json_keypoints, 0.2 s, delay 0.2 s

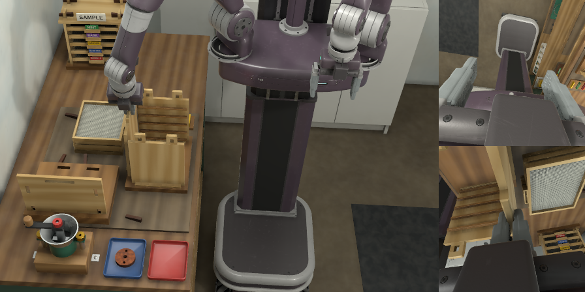R 199 -472 238, -35 -1 -94, 1 -100 0, 9. L 273 86 413, 0 0 -100, 0 -100 0, 94. Base. Camera 1491 -186 1457, -69 -1 -72, -5 100 3
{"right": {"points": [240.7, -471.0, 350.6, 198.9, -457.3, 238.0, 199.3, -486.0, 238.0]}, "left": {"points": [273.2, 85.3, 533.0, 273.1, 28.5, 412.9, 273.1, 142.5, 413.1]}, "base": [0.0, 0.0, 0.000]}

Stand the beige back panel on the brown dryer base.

{"right": {"points": [240.3, -468.8, 340.7, 198.6, -459.6, 228.1, 198.9, -479.6, 228.1]}, "left": {"points": [273.1, 86.1, 533.0, 273.0, 29.1, 413.0, 273.0, 143.1, 413.0]}, "base": [-0.1, -0.1, 0.001]}
